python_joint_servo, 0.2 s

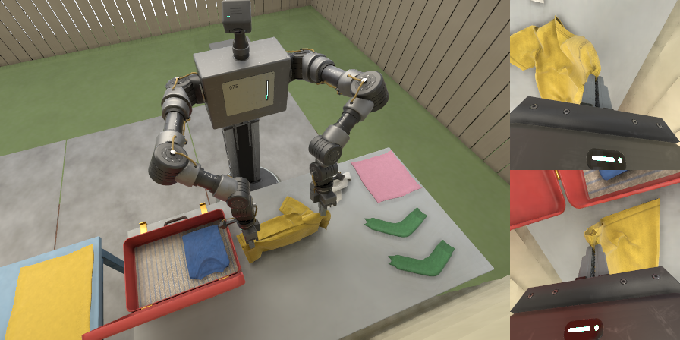R joints 98 18 -122 91 -54 -12 72, 623 -169 161, 34 0 -94, -94 0 -34, 3. L joints 109 12 -124 93 -56 -3 81, 622 127 240, 34 0 -94, 94 0 34, 3. Torso joints 804. Base. Camera 948 -234 1146, -55 16 -82, 32 95 -3
right.servo_j([1.712, 0.316, -2.135, 1.590, -0.942, -0.210, 1.260])
right.gripper.move(0.003)
left.servo_j([1.900, 0.210, -2.157, 1.629, -0.982, -0.054, 1.412])
left.gripper.move(0.003)
torso.move(0.804)
base.move(0.000, 0.000, 0.000)

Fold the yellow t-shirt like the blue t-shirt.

right.servo_j([1.670, 0.303, -2.153, 1.528, -0.886, -0.253, 1.217])
right.gripper.move(0.000)
left.servo_j([1.865, 0.204, -2.188, 1.589, -0.930, -0.107, 1.386])
left.gripper.move(0.000)
